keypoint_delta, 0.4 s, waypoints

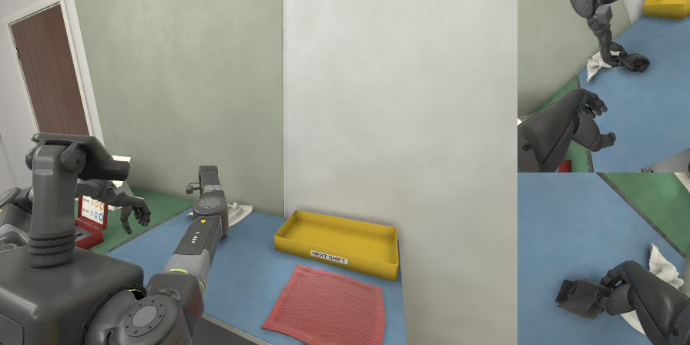R -215 474 883, 41 88 -23, -77 47 43, 9, tips 15 38 124, 21 60 126, 4 62 125, -12 56 122, -27 58 109. L -436 393 749, 0 100 0, -46 0 -89, 44, tips 15 -17 124, 21 -76 125, 4 -77 125, -13 -77 122, -27 -79 110. Base. Camera 523, -1 27 96, 100 3 0

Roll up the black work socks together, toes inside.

R498502502495502503508494495t501504499i500497499m500499500r500501500l500500500 L501500500502500503498500495t500500499m500500500r500500500l500500500 B500500500
